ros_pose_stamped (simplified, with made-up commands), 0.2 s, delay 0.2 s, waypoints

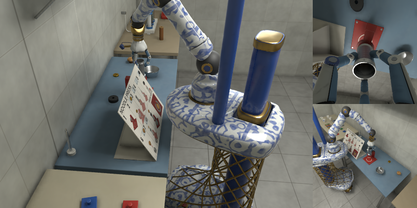R 505 -105 200, -1 1 -100, 18 -98 -1, 41, tips 0 -27 147, 25 7 146, -28 15 146. Base. Camera -318 1059 928, 43 -70 -58, -86 -52 -1
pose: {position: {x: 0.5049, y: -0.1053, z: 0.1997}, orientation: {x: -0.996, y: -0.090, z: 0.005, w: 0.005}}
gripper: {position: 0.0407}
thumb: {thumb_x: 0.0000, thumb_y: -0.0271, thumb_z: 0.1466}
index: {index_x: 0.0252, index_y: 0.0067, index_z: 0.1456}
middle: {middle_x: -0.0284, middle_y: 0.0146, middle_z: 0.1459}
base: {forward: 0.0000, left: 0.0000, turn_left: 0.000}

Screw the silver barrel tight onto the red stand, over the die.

pose: {position: {x: 0.5065, y: -0.1103, z: 0.1999}, orientation: {x: -0.986, y: 0.167, z: 0.002, w: 0.000}}
gripper: {position: 0.0256}
thumb: {thumb_x: 0.0000, thumb_y: -0.0038, thumb_z: 0.1364}
index: {index_x: -0.0014, index_y: 0.0003, index_z: 0.1326}
middle: {middle_x: -0.0028, middle_y: 0.0026, middle_z: 0.1338}
base: {forward: 0.0000, left: 0.0003, turn_left: 0.000}
